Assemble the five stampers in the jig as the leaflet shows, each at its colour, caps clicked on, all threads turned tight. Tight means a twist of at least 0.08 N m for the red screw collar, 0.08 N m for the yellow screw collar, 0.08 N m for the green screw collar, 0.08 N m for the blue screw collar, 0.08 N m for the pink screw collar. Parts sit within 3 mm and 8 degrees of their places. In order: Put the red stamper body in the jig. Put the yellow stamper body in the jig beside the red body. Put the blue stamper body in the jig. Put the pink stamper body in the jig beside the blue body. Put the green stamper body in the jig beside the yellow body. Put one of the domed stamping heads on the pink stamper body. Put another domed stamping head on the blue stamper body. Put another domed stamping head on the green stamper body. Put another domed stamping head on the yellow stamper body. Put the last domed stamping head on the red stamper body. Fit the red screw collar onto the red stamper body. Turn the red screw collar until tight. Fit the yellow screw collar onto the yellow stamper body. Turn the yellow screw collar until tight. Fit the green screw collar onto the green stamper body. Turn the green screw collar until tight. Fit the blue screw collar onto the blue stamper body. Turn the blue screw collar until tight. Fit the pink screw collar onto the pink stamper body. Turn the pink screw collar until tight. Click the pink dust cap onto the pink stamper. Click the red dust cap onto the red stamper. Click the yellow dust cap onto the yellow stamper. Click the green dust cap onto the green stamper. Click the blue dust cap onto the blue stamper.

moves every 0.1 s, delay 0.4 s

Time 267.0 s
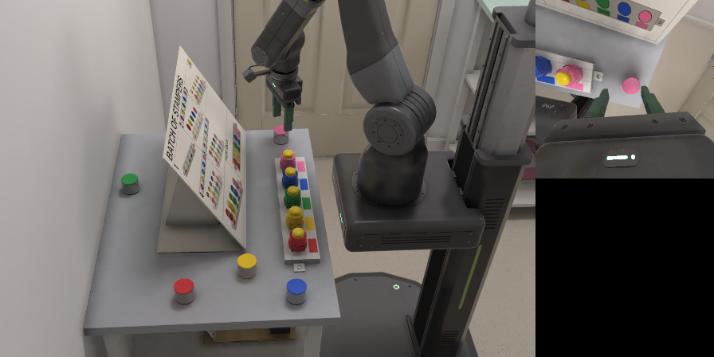C541 R512738577500600499461501592058e531595544

hold
hold
hold
R500499498
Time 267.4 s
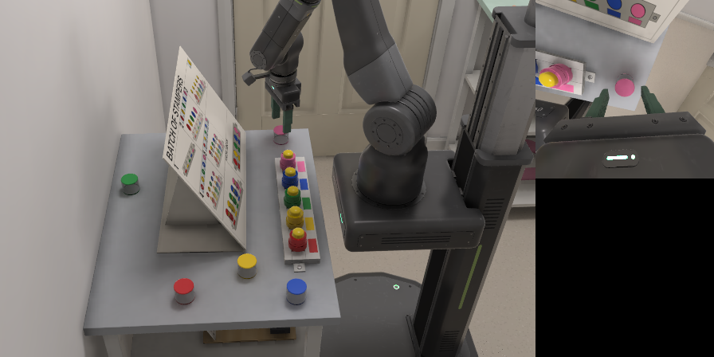C541 R511741579500600500460500592058e528597547

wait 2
R501500499
hold
R501506500
R500516500
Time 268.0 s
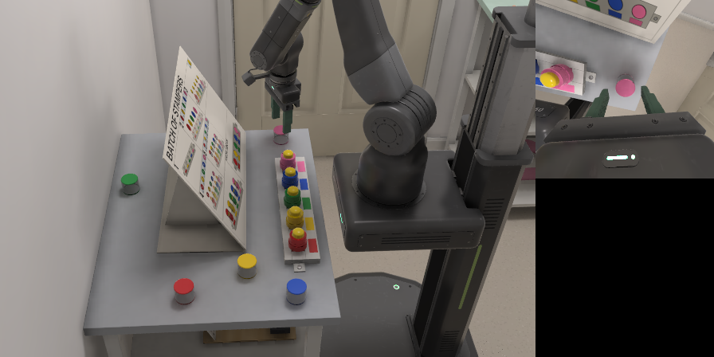C541 R511740579500600500460500592058e528596547

R500521499
R500519499
R500513499
R500508499
R500503499500500500460
